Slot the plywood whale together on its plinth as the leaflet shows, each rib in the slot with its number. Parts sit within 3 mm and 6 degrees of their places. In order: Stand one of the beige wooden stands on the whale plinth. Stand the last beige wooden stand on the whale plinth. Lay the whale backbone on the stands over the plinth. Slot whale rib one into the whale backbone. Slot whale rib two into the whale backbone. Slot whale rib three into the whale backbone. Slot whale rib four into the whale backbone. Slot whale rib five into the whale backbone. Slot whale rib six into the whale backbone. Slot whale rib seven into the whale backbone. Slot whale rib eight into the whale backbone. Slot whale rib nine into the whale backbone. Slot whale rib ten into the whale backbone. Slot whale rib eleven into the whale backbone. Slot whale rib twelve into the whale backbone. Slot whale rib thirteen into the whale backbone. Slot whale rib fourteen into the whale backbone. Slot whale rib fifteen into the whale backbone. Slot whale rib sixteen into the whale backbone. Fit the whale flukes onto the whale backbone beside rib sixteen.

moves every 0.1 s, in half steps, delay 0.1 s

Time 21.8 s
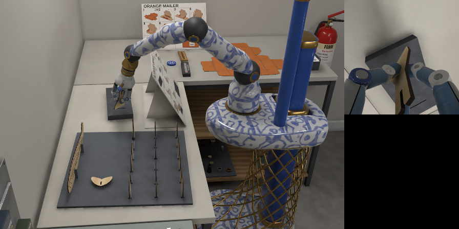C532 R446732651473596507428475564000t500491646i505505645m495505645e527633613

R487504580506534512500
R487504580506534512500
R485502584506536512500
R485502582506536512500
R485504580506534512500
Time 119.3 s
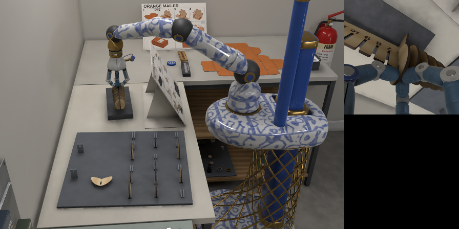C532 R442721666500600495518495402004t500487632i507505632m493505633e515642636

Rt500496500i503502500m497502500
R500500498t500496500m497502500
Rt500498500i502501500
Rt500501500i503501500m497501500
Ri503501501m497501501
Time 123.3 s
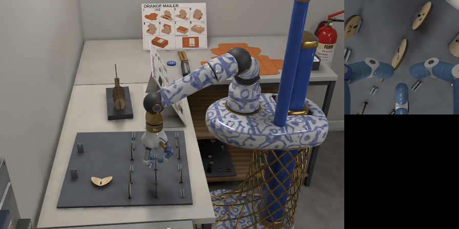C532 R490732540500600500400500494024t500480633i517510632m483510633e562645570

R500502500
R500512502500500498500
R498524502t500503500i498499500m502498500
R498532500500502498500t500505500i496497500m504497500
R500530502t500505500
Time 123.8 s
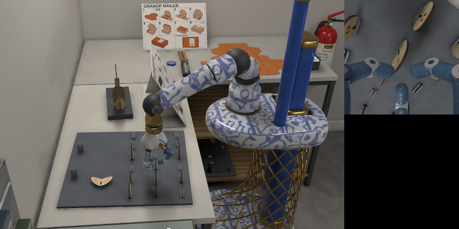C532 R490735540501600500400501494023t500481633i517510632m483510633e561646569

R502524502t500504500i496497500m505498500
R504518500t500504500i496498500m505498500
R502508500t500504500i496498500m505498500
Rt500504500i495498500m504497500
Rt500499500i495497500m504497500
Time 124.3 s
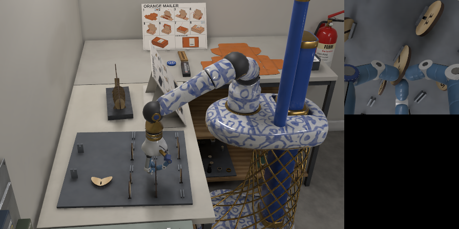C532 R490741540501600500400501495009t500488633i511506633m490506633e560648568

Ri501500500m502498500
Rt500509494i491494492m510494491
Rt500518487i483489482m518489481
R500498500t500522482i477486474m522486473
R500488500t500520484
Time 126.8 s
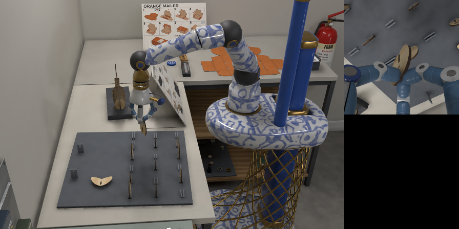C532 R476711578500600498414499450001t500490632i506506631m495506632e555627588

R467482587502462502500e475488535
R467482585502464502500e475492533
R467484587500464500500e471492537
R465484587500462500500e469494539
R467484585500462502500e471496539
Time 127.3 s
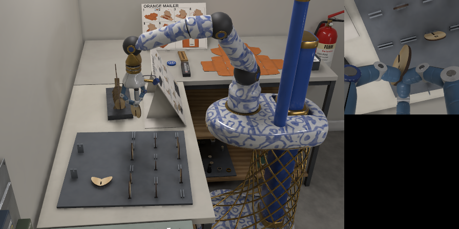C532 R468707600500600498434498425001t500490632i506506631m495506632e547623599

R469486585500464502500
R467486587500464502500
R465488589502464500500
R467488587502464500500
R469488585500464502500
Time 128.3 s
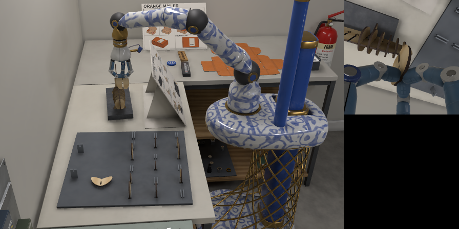C532 R451700647500600496498496400001t500490632i506506631m495506632e528628623

R467502589500476502500
R469508581500486502500
R476518561t500519485m522484471
R485526541
R493518520
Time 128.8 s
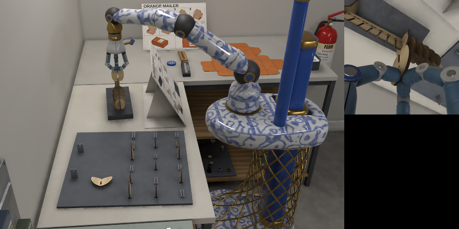C532 R442702670500600496518496402001t500490632i506506631m495506631e517638639

R498506506500500500500
hold
hold
R500508500
R500516500
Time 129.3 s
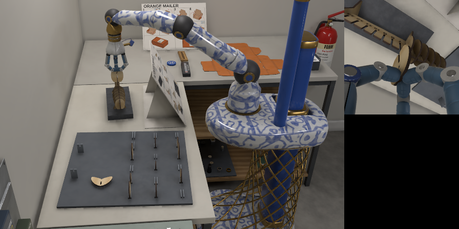C532 R441704672500600496518496402001t500490632i506506631m495506631e516640641

R500520500
R502522500
R502528500
R500534500
R500536498
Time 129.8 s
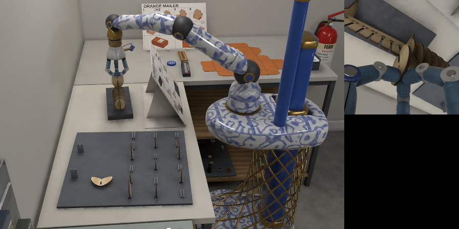C532 R442711672500600496518496402001t500490632i506506631m495506631e515641640

R500538498t500515490i482488482m518487479
R500538500t500505497i493495495m507495494
R500536500t500499500i501500500m499500500e492512490
R500524500t500498500i501501500m499501500
R500512496t500498500i502501500m499501500
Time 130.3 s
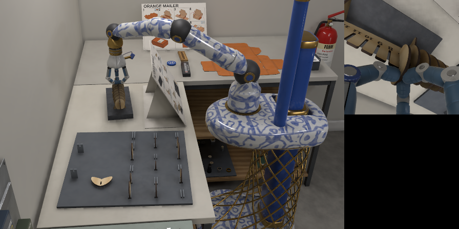C532 R441721672500600496518496402003t500489633i507506632m494506632e513644639

R502506498t500498499m499501499
Rt500495500i504502500m495503500
Ri505502500m494502500
Ri504501501m495501501
R500498500t500501500i503500501
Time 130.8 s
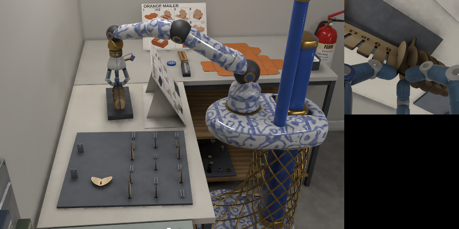C532 R442722671500600496518496402014t500483633i511508632m489509632e513644638

Rt500501500
Rm499500500
hold
R500492500
R500480500
R505470484500502500500t500496500i504502500m496502500
R510468456500508500500
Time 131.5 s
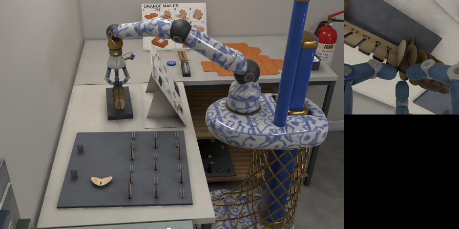C532 R441720671500600496518496402015t500484633i513508632m487508633e514643638

R512478434500516500500
R513496428500528498500
R512508430500534498500m499500500
R514512436500536500500
R514514438500536500500e516494451
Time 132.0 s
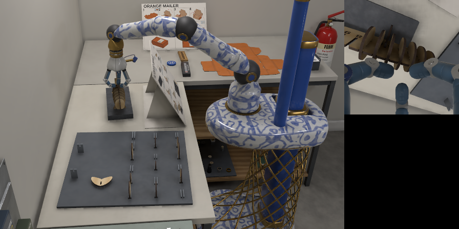C532 R444717655499600496499496400024t500480633i517510633m483510633e519637628

R512512438500536498500
R512514438500536498500
R514514438500536498500
R514512438500536500500
R514512438500536500500
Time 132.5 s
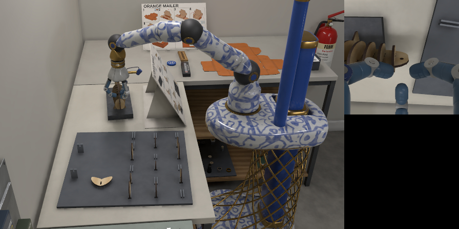C532 R447720640499600497468497405024t500480633i517510633m483510633e523636616

R516512439500536498500
R516512439500536498500
R514510438500536500500e518506457
R516510439500536500500e518508455
R516508439500536500500
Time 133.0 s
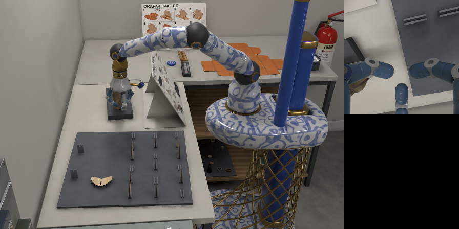C532 R452724621499600498434498425024t500480633i517510633m483510633e528636604

R516508439500536498500
R516508439500536498500
R516508439500536500500
R518506439500536500500
R518506439500536500500e521514463
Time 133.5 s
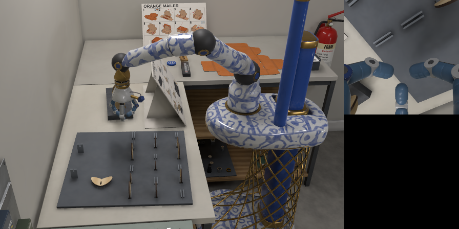C532 R456726604499600499413499452024t500480633i517510633m483510633e533638594

R518506439500536500500e521516463
R518506439500536500500e521516467
R520508437500534500500e519516469
R520512431498530500500e519516469
R520518435498522500500
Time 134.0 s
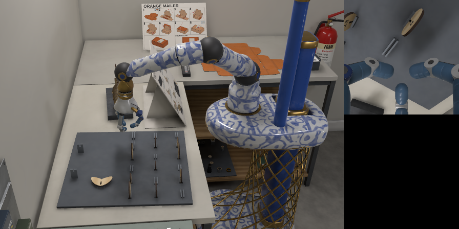C532 R461728587499600500401499484024t500480633i517510633m483510633e540642584

R516524449500512500500
R509520468
R504510486
R502502498
hold
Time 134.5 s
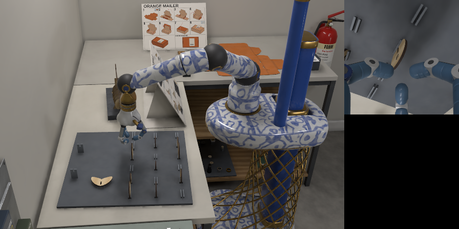C532 R464733575500600501400500495024t500480633i517510633m483510633e542646579

hold
R500512502498500498500
R500526502t500503500i498499500m502499500
R500532502t500505500i496497500m504497500
R504530500t500505500
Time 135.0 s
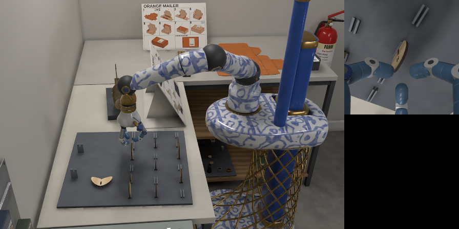C532 R464736575500600499400500495023t500481633i517510633m483510633e541646579

R504524500t500505500i496497500m504497500
R502516500t500504500i495498500m505498500
R500508500t500504500i495498500m505498500
Rt500505500i495498500m505498500
Rt500499500i500499500m504497500
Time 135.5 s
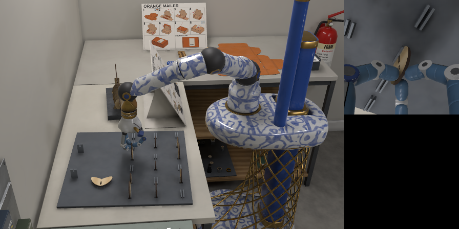C532 R465742575501600500400501494008t500488633i510506633m489506633e541649578

Rm505497499
Rt500501499i499498499m501498499
Rt500511493i488493491m509494491
R502498502t500518487i479488481m517489482
R502488502t500522482i476485474m523485474
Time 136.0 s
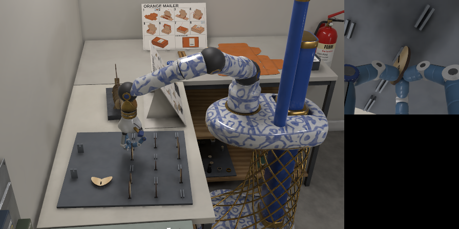C532 R465742575500600499400500494003t500489633i508505632m494505632e541649578

R500474500m522485474
R500460500e508490500
R500450500500500498500
R500446498
R500450502m522484474
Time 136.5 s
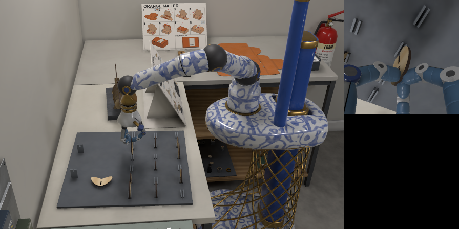C532 R465734575501600499400501494001t500490632i505506631m495506632e542646579

R500470502
R500488500
hold
R500500500
R500496504
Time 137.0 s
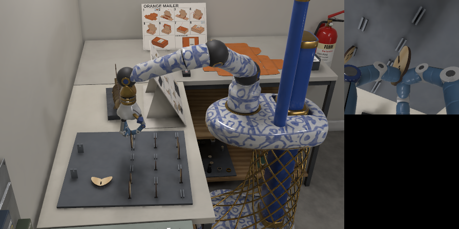C532 R465727575501600499400501494001t500490632i505506631m495506632e543643581

R495476518500498500500
R491458536500494500500
R486454556500482500500
R484460567500470500500
R481468571500464500500e487478534
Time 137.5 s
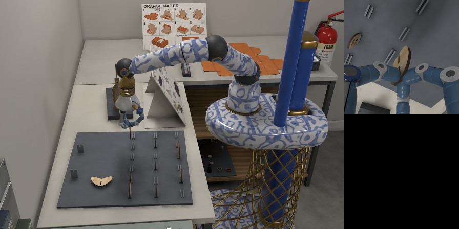C532 R464721581501600499400501490001t500490632i505506631m495506632e542638585

R482474569500462500500e485484531
R484478567500462500500e485484533
R484480565500462500500
R484480567500462500500
R484482567500462502500
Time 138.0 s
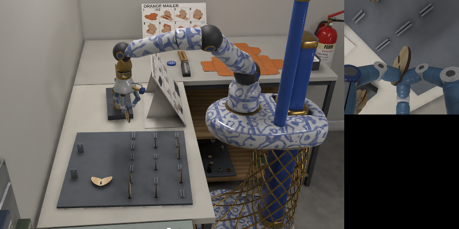C532 R459712602501600499411500454001t500490632i505506631m495506632e538633595

R484482567500462502500
R484484567500462500500
R482484569500462500500
R482484567500462500500e479500533
R484484567500462502500e481502533
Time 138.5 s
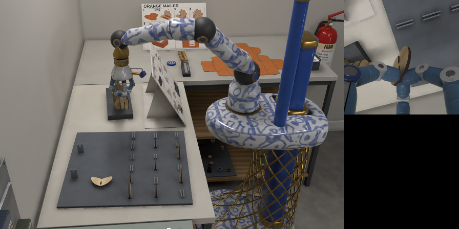C532 R454708620500600498434499425001t500490632i505506631m495506632e533630606

R484486569500462502500e481502537
R484486569500464500500
R482486569502462500500
R482488567500462502500
R484488569500462502500
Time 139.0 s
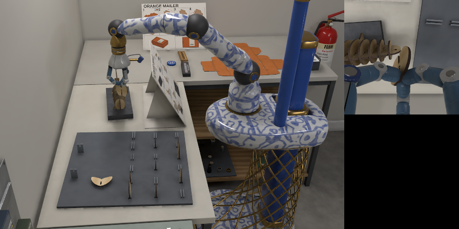C532 R450704639501600498465498407001t500490632i505506631m495506632e527631617

R484488569500462502500
R482490567500462500500
R481492571500462500500
R481494571500464502500
R481496575500470502500
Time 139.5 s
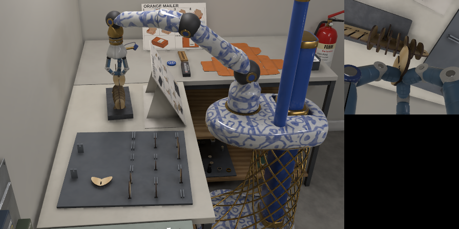C532 R445701658501600497501497400001t500490632i505506631m495506632e520635631

R481504579500478500500e470538555
R484518567500488500500e472538543
R488528546500496502500
R495520522
hold
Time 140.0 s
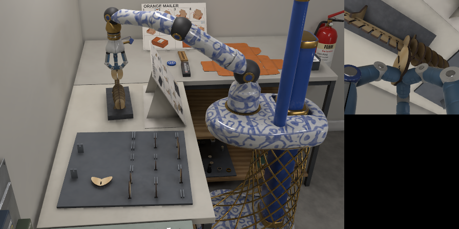C532 R441703675501600497518497402001t500490632i505506631m495506632e514643643

hold
R500498498500500500500
hold
hold
R500510500
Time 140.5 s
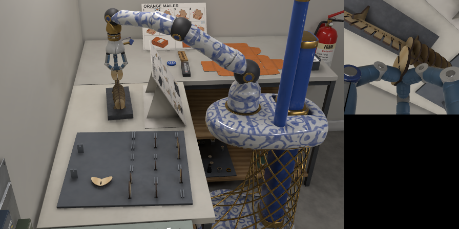C532 R441705677501600497518497402001t500490632i505506631m495506632e514643643

R500518502498500500500
R500522502
R500522500
R500526498
R500532498
